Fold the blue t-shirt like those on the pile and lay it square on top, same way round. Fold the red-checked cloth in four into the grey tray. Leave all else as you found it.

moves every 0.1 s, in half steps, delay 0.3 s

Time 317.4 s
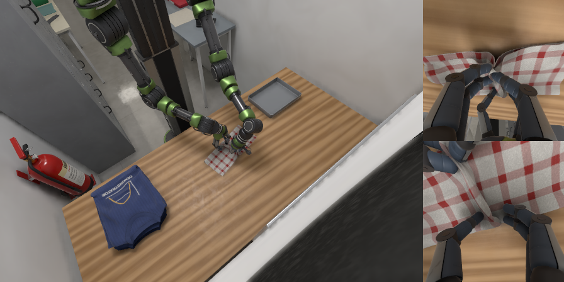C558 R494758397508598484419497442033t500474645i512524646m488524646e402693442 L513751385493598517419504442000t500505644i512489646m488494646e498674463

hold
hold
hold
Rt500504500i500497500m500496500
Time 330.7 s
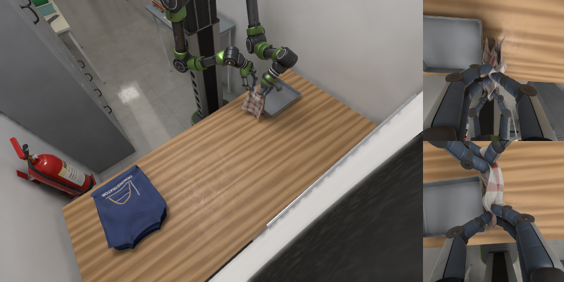C558 R543715471527589464419501442000t500490644i512504647m488506647e438695515 L557710453488598515418499443000t500505644i512489646m488494646e551684531

B497528500
B498519500
B499510500
hold
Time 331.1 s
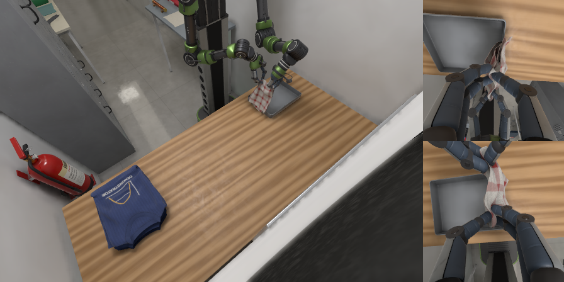C558 R557715484527589464419501442000t500490644i512504647m488506647e453695528 L571710466488598515418499443000t500505644i512489646m488494646e566684544

hold
hold
hold
hold
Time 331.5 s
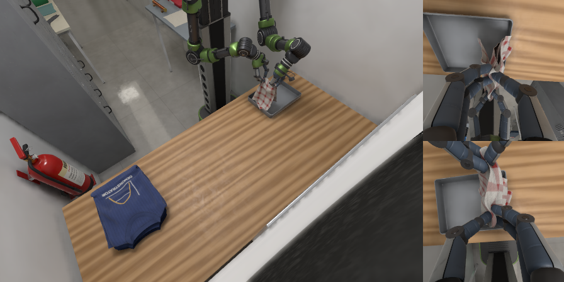C558 R560715486527589464419501442000t500490644i512504647m488506647e457695532 L573710468488598515418499442000t500505644i512489646m488494646e570684548

hold
hold
hold
hold
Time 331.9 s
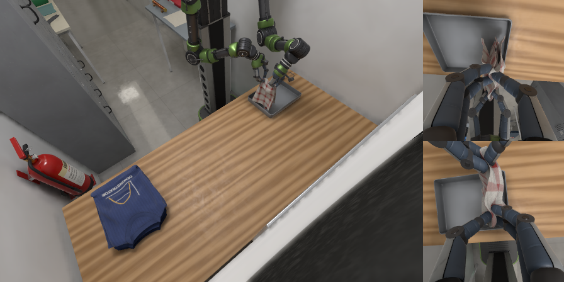C558 R559715486527589464419501442000t500490644i512504647m488506647e457695532 L573710468488598515418499443000t500505644i512489646m488494646e570684548

hold
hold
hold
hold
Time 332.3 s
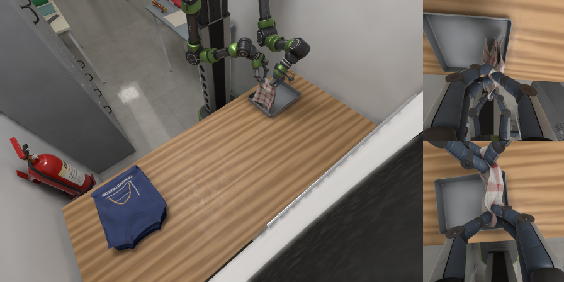C558 R559715486527589464419501442000t500490644i512504647m488506647e457695532 L573710468488598515418499443000t500505644i512489646m488494646e570684548

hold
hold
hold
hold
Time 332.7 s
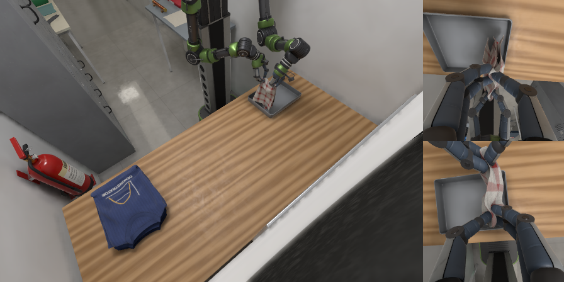C558 R559715486527589464419501442000t500490644i512504647m488506647e457695532 L573710468488598515418499443000t500505644i512489646m488494646e570684548

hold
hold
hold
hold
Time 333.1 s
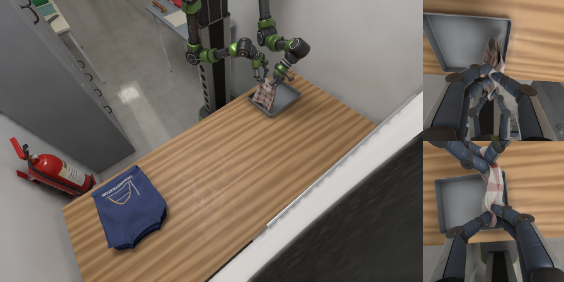C558 R559715486527589464419501442000t500490644i512504647m488506647e457695532 L573710468488598515418499443000t500505644i512489646m488494646e570684548

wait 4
R492500497 L492500497
R487502491 L486500492
R482506487 L482502487
R480508483 L481502486
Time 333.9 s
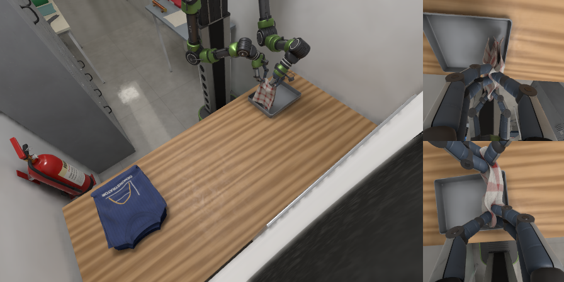C558 R559715486527589464419501442000t500490644i512504647m488506647e457695532 L573710468488598515418499443000t500505644i512489646m488494646e570684548

R480508483 L481504486
R482510484 L482506487
R485512489 L483510490
R489516492500502500500 L486510492
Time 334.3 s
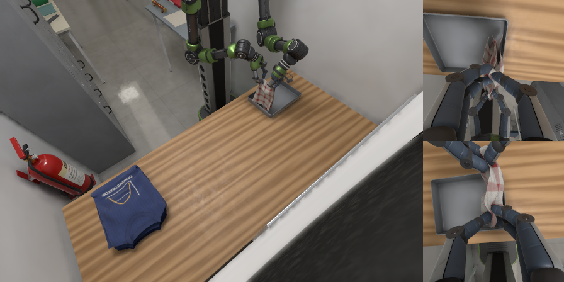C558 R557716483527589464419502442000t500490644i512504647m488506647e456695533 L570711465488598515418499443000t500505644i512489646m488494646e569684547

R492520497 L491514496
R496522499 L496516499
R499524502 L500520503
R504524505 L505520506
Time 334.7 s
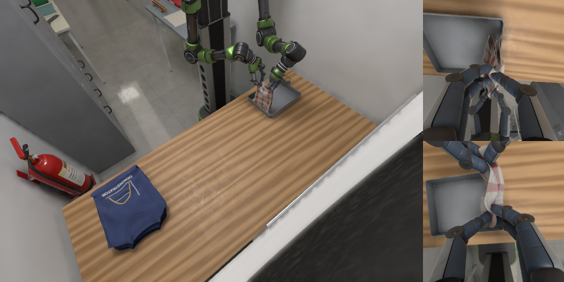C558 R554719481527589464418502442000t500490644i512504647m488506647e455694534 L567713463488598515418499443000t500505644i512489646m488494646e568683545

R509522509 L510516510
R515516513 L513512512
R522508518497500500500 L520508517499500502500
R528506523 L526504521
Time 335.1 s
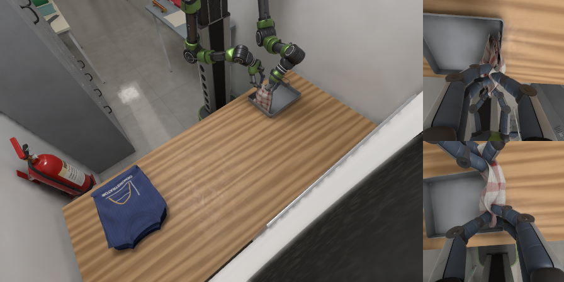C558 R554723481527589464418502443000t500490644i512504647m488506647e453694535 L568716464488598515418499443000t500505644i512489646m488494646e568684546

R533504526499500502500 L533502526
R535504527499500502500 L536504528499500502500
R535504527 L535506527
R530508527499500502500 L533508526499500502500
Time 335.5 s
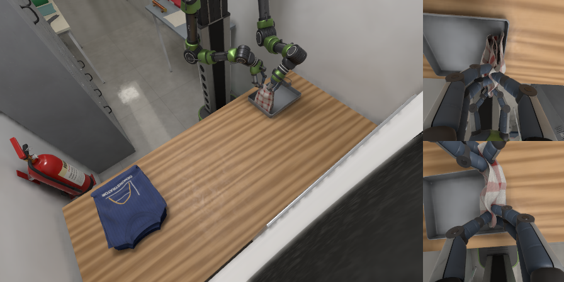C558 R558725484527589463418501443000t500490644i512504647m488506647e454694534 L571717466488598515418498443000t500505644i512489646m488494646e569685548

R528510523499500502500 L530512524499500502500
R525516520498500503500 L528516523498500503500
R525520520 L528522523
R523524519 L526526521498500503500
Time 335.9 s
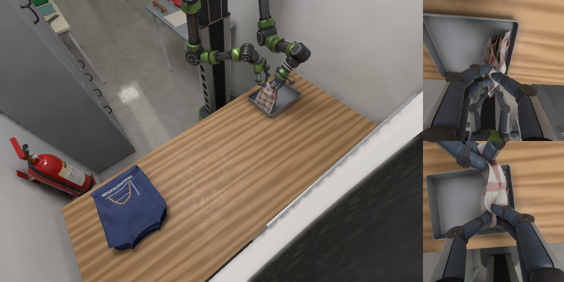C558 R564726488526589463418500443000t500490644i512504647m488506647e457695531 L577719470487598514418497443000t500505644i512489646m488494646e571686551

R523526519499500502500 L526530521
R522528518498500503500 L525532520498500503500
R522530518 L525536520
R520532520498498503500 L525538520498500503500
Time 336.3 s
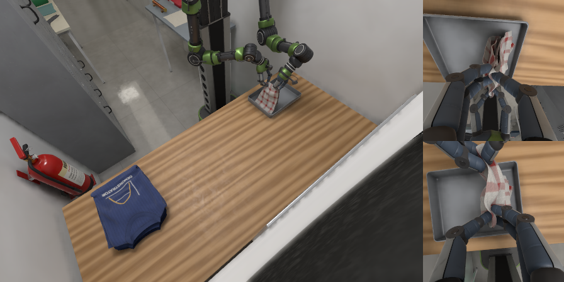C558 R568729490524589462418498443000t500490644i512504647m488506647e459695529 L582723474485598513418495443000t500505644i512489646m488494646e572687554

R520532520 L525538520
R520532517496500502500 L525536520496500502500
R520530517 L525536520
R520528517498500503500 L525534520498500503500
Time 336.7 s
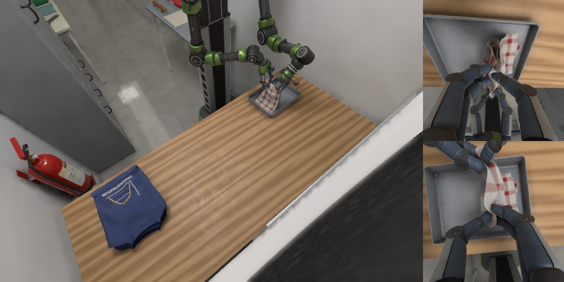C558 R571734493523589461418495443000t500490644i512504647m488506647e461695528 L586729477483598512418493443000t500505644i512489646m488494646e573688557

R520526517 L523532519
R520524517499500502500 L523530519
R518522516499500502500 L523530519499500502500
R517522517498500503500 L522528518496500502500
